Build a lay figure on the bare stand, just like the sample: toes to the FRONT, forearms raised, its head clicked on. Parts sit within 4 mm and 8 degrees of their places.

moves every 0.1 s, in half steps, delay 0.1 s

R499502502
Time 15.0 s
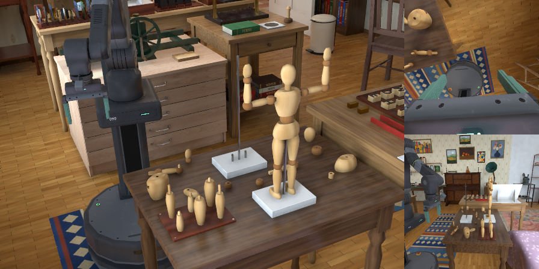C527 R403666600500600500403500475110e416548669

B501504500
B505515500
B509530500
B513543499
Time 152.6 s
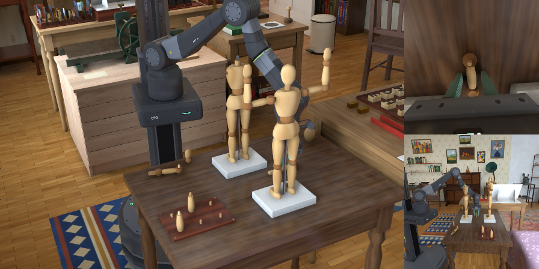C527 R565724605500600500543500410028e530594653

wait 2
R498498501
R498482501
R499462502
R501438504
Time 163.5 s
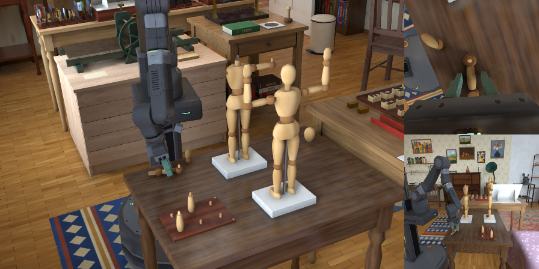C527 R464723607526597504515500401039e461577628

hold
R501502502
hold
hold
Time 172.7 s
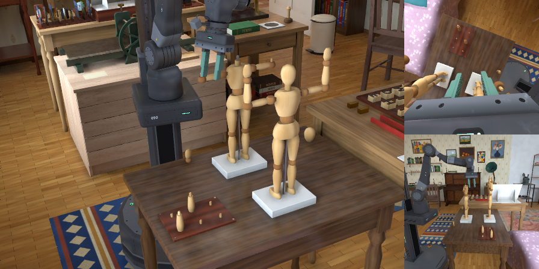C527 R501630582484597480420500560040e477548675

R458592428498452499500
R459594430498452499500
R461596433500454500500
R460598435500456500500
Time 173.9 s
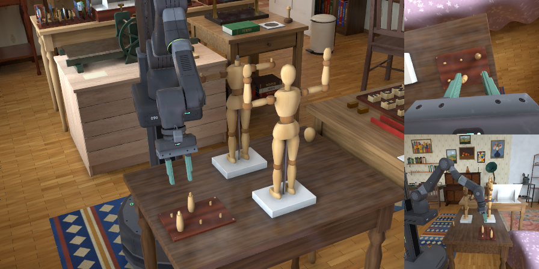C527 R478692537509597476406500466043e473581626

R489574466498480499500
R496554478498490499500
R499532489498496499500
R501514498500498500500
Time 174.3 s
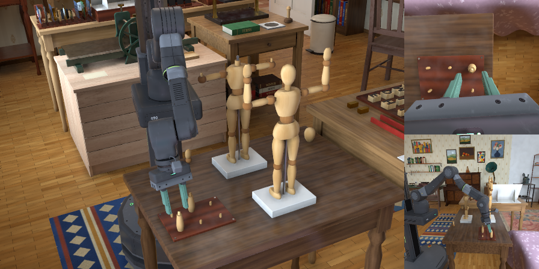C527 R476708529513597478412501452043e472596616

hold
hold
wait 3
R501498502
hold
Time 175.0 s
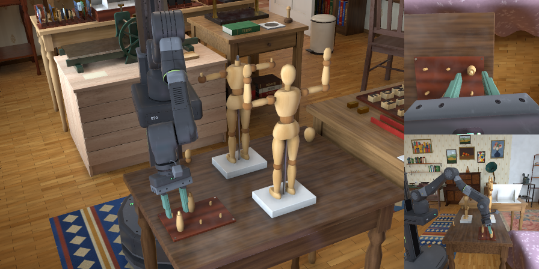C527 R476710528513597478413501451043e472597615

hold
hold
R502514499
R504528495499500502500
R506538493
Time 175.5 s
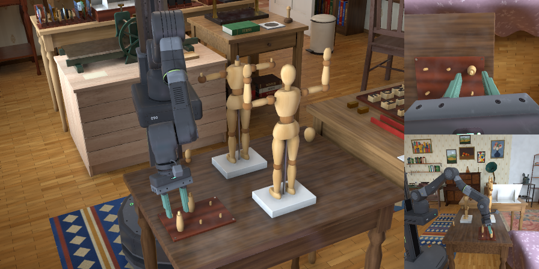C527 R476711528513597478413501451043e472598615

R506538493
R504532495
R504524495498500499500
R503514497
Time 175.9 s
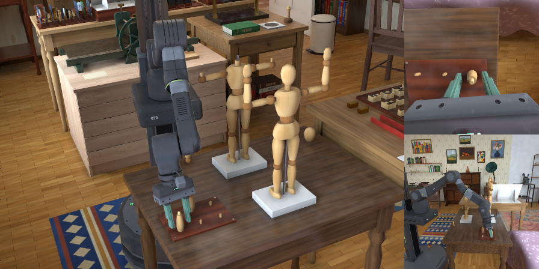C527 R477718527512597478413500451043e473604612

R500510500500500500473
hold
R499502502
hold
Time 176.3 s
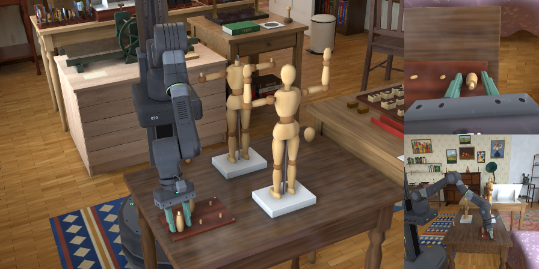C527 R477721526512597478413500451030e473606611

hold
hold
R499496502
R499482502
R501462502
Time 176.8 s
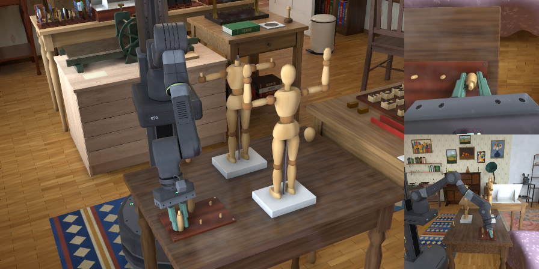C527 R477720526512597478413500451021e473606612

R503436511
R506418524
R509402540
R514396554
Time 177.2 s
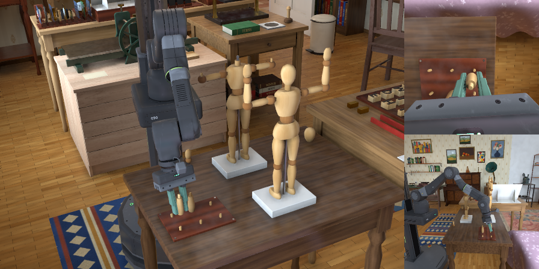C527 R478705529512597477413500451021e473596616

R516392561
R517394565
R516396567
R516396567
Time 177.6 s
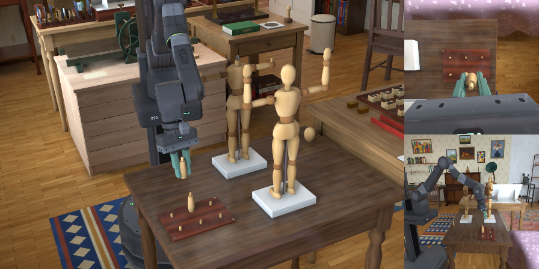C527 R482682542512597477413500451021e473576631

R518396568
R520396570
R518396569
R518396569
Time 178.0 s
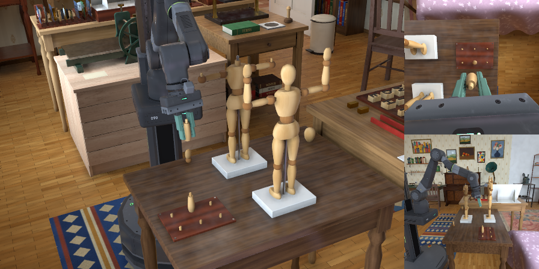C527 R485659557512597477413499451021e472560649

R520398570
R519398572
R520400576
R521406581
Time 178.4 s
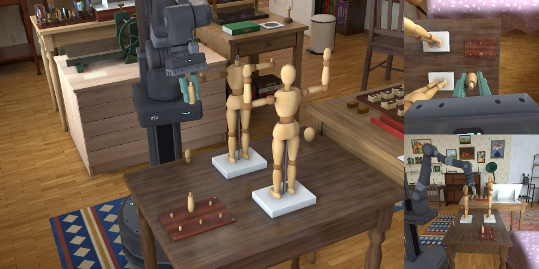C527 R489637572512597477413499451021e469549668

R523422589
R525442596
R521476595
R517506586
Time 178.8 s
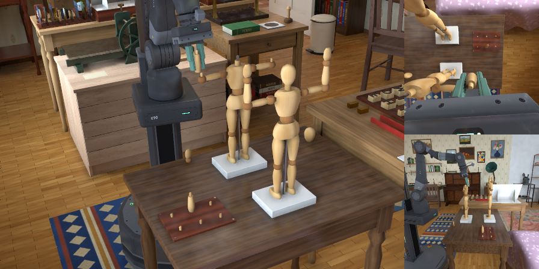C527 R494622591512597477413499451021e465542689

R512524560
R505528533
R503520513
hold
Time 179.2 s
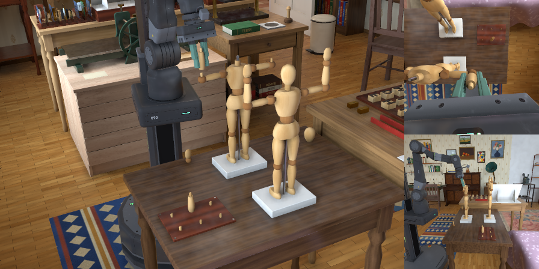C527 R497626602512597477413500451021e461540698

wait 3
R498502499
hold
R498504499
hold
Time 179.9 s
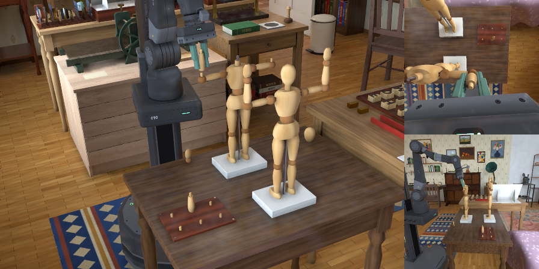C527 R497626602512597478413500451021e461540698

hold
hold
R499502502498500499490
R498508501
R498512501
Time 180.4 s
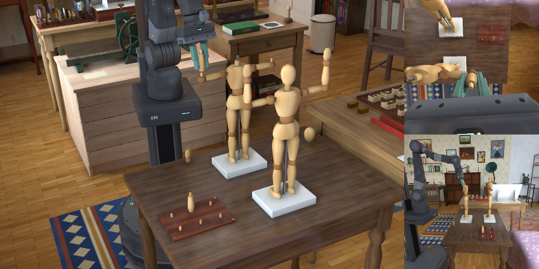C527 R497627602512597477413500451021e461540698

R498512501
R499510502
R500510500
R500512500
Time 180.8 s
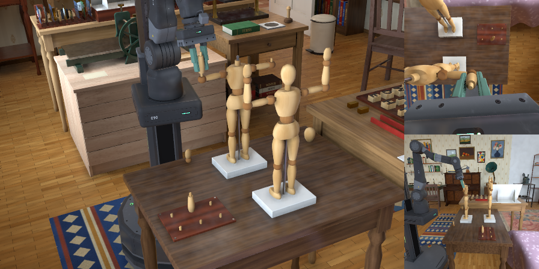C527 R496629602513596477413500451021e462540698

R499512502
R499510504
R499510504
R499508502
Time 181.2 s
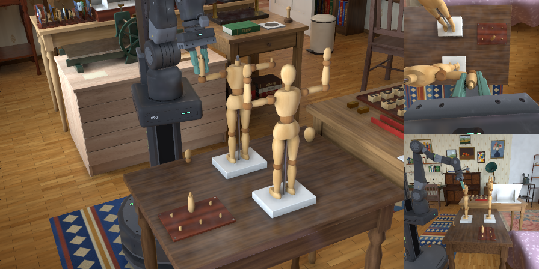C527 R496631602513596477413500451021e462541697

hold
hold
R499502502500500500514
hold
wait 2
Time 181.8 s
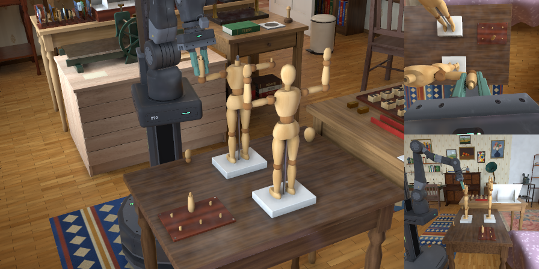C527 R496631602512596477413499451021e462541697

hold
hold
R498500501
R496484505
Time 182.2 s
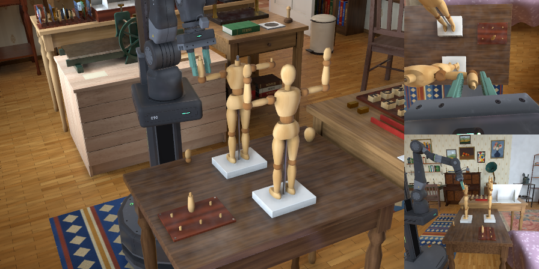C527 R496632602512596477413499451035e462541697

R495466509
R491456516
R485458525501498498500
R470474541497494497500
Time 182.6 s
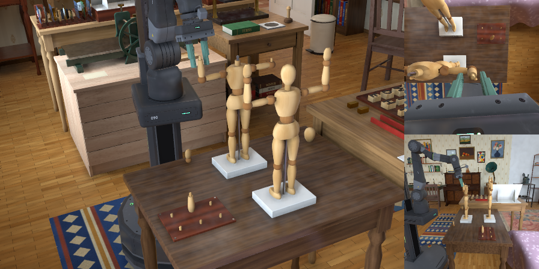C527 R495624605513596477413500451035e460540701

R456496554493492496500
R449522548491490495500
R451544526491490495504
R459570491493490494500
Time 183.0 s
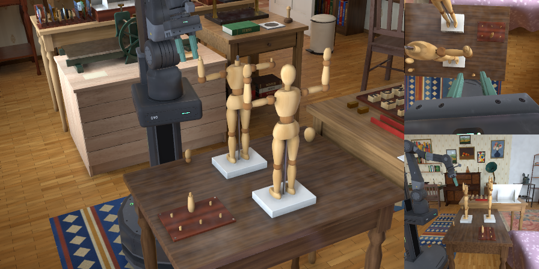C527 R486625614518595473416500445035e453540714

R465588461493492494507
R472598438495492496500
R478598429494492498500
R486598425495494496500
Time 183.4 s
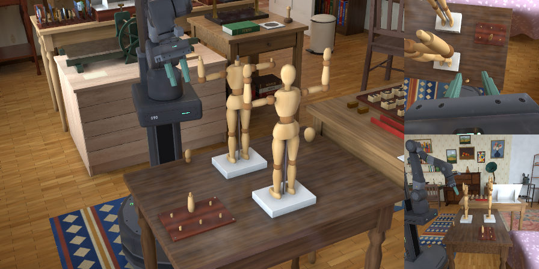C527 R479643605523592470420500440042e457540704

R490596424495496496500
R493594421495496496500
R497594422495494496500
R499594423495494496500
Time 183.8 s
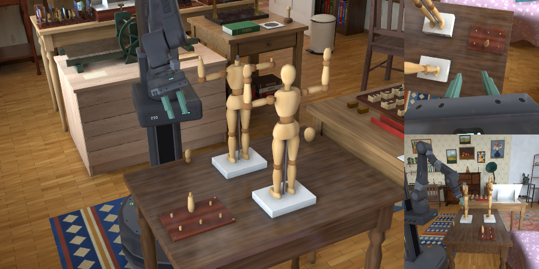C527 R477664589527591468423501437042e462545677

R503594424495494496500
R505596423495494496500
R507596423495494496500
R509596424495496496500
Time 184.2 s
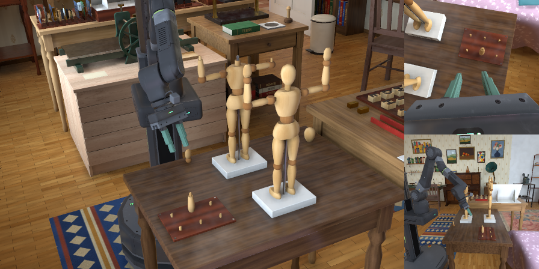C527 R477684572531589466426500433042e464557652

R512594429495496496500
R514588435495496496500
R516578444495496496500
R515558461
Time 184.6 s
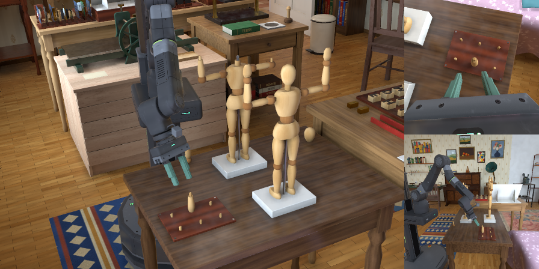C527 R479704557534587465428500431042e465574632

R513538477
R509518490
hold
hold
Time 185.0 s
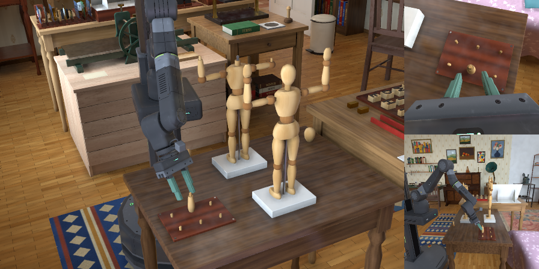C527 R481711552535587464428500430042e467582624

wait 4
R501500502
hold
hold
R499500502
R499502502
R503514497
R508526492500498500500
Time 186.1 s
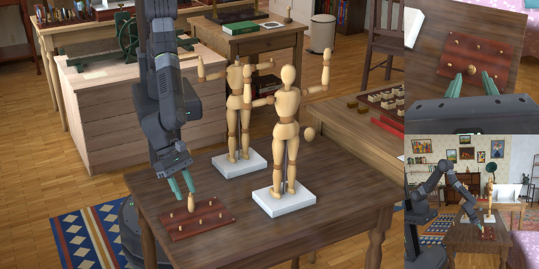C527 R481711552535587464428500430042e467582624

R513532489
R514532487
R511528491
R510522494
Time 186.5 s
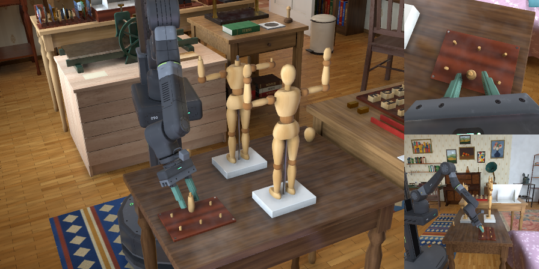C527 R484718549535587465429500430042e468587621

R507514496
R502510499500500500474
R500504500
hold
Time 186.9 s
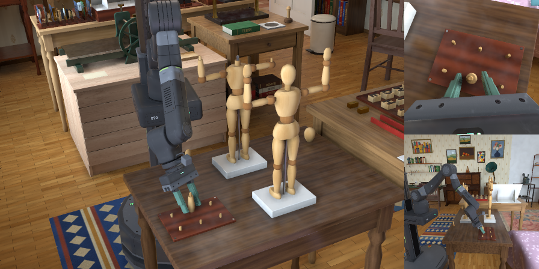C527 R485720548535587465429500430042e469590619

hold
hold
hold
hold
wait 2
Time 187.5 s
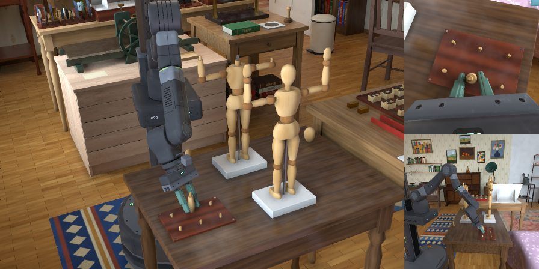C527 R485720548535587465429500430021e469590619

hold
R499498502
R499482502
R501462502
R504438507
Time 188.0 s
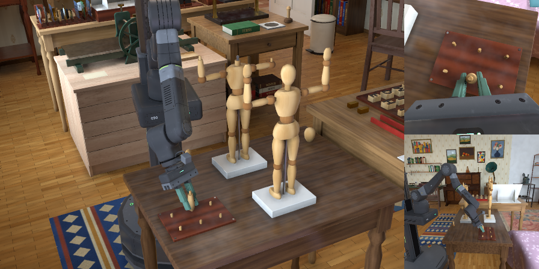C527 R485717548535587464429500430021e469589620

R507420512
R511400520
R515388527500498500500
R520384533
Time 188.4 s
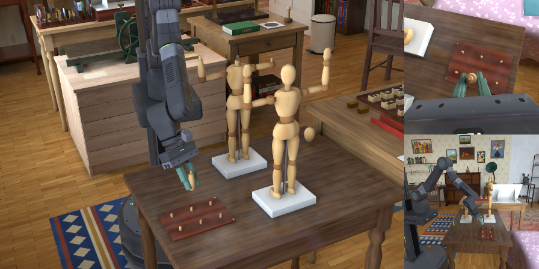C527 R487699551535587464429500430021e469577629

R523386536
R527386537500498500500
R528386539
R532390542
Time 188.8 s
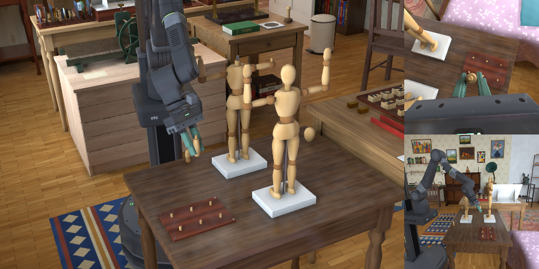C527 R492673559535587465430499429021e470562646

R538392544
R541394547
R546396550
R551402554
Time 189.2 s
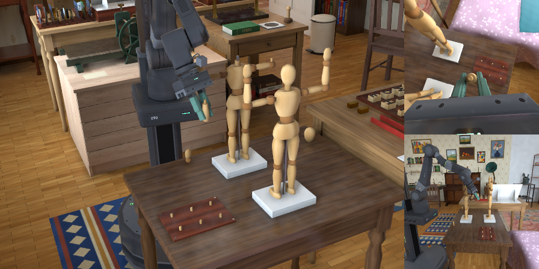C527 R500650568535587465430499429021e470550665

R557408557
R564414562501502498500
R568420567
R572428570500502500500
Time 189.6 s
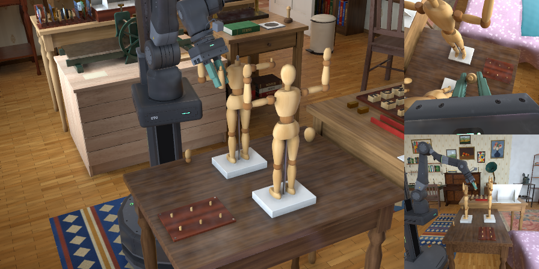C527 R513630581535586464429500430021e469544682

R575436573500502500500
R578448576
R582458579501502498500
R580472585
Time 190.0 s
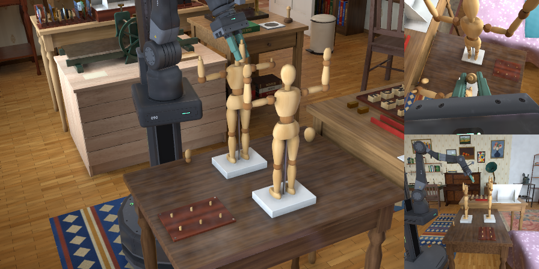C527 R530617597534587464428499431021e467541695

R578486591
R573504593
R567522594
R555540584
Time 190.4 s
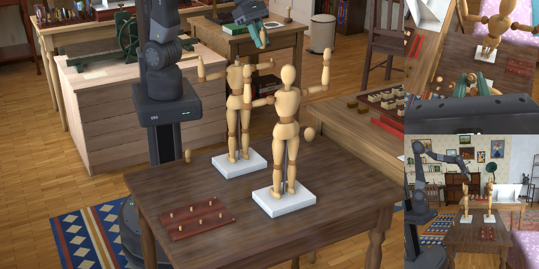C527 R547615616534586463427499431021e465540702

R541550570500496500500
R523548544
R509540521
R502524509
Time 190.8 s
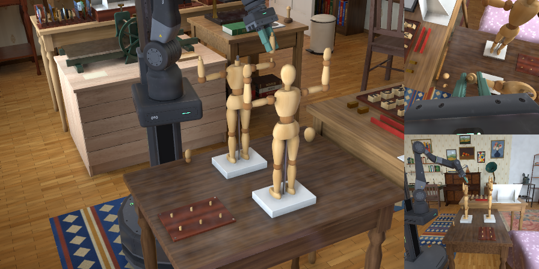C527 R555624629534586463428499430021e467540703

hold
hold
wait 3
R496502499
R495502496
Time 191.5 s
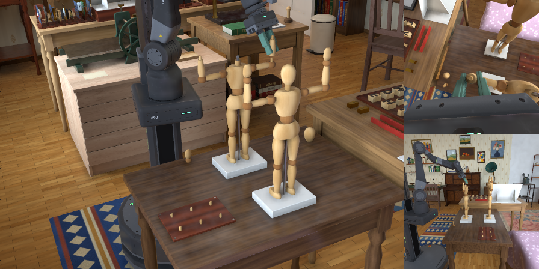C527 R555626629535587464428499430021e468541703

hold
hold
hold
R500504500501500498490
R500508500
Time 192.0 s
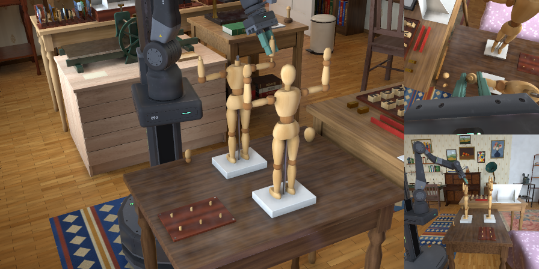C527 R554626629535587464429499430021e468541703

R498510499
R498510499
R498512499
R498512499
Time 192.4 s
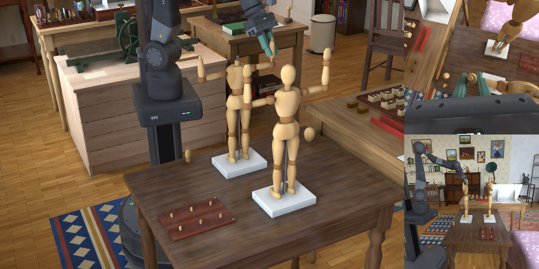C527 R555627629535586464429500430021e468541703

R498512499
R498512499
R498512499
R498510501
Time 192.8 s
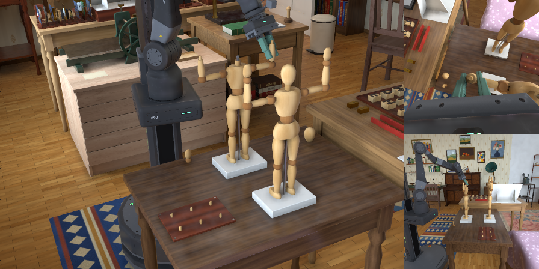C527 R555630629535586464428500430021e469541702

R498508501
hold
hold
R498502499
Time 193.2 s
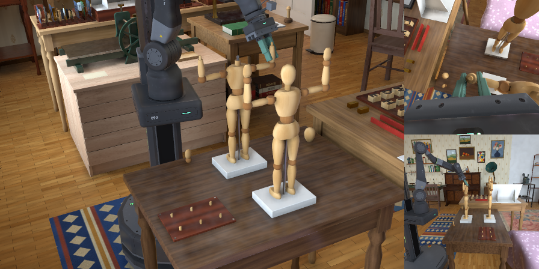C527 R555631629535586464429500430021e470541702

hold
R498502499500500500514
hold
hold
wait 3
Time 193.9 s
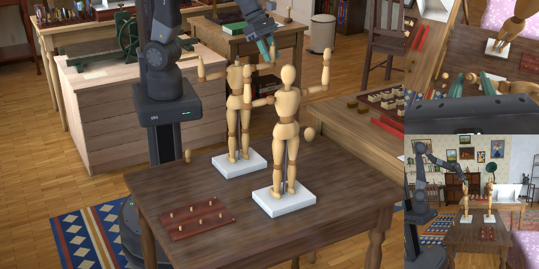C527 R555631629535586464429500430035e470541702

R495494505
R489478509
R482462518502500501500
R478452527
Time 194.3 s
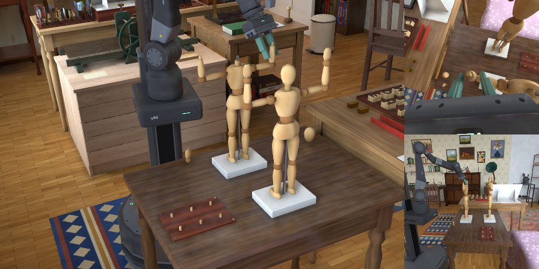C527 R553628630535586464428500430035e468541703

R477458543503502503500
R483474562509506507500
R495504577513510512500
R510536588517514515500
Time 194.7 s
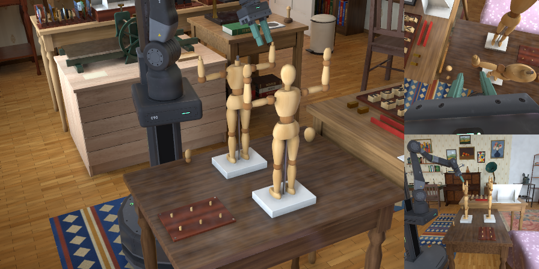C527 R549620641531589467426501432035e459540708

R528564585518514516500
R543584570520514516500
R551598554519512514500
R555602540518510511500
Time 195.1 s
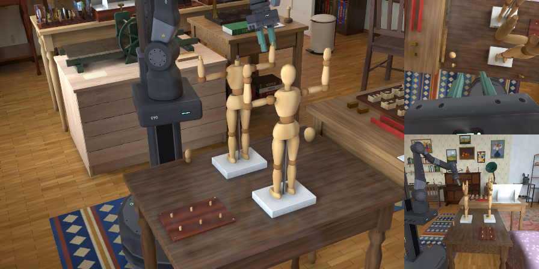C527 R556634657517596477420500440035e467540706

R555604532516510509500
R553606525514510508500
R550606522512508508500
R548606522512508508500
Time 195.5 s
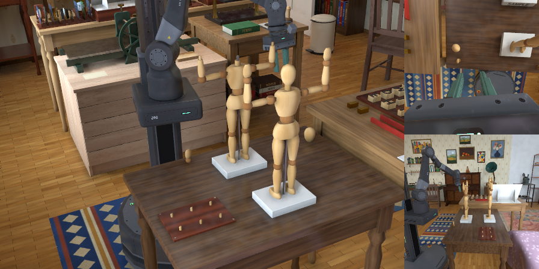C527 R568657664508599486415500447035e491546702

R546606521511508505500
R542610520511508505500
R536610519512506503500
R534612518510506503500
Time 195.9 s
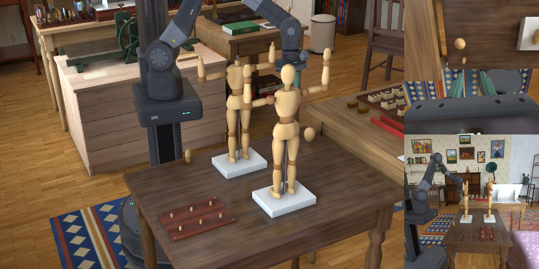C527 R578680668503600494412499452035e513557699

R529606516508506502500
R521598512506504502500
R512578508504502501500
R505554504
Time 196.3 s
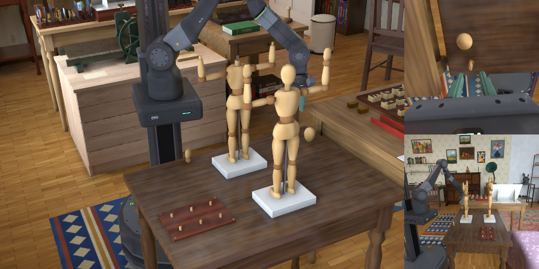C527 R584702671500600499411500455035e530571697

R501532502
hold
hold
R498500499
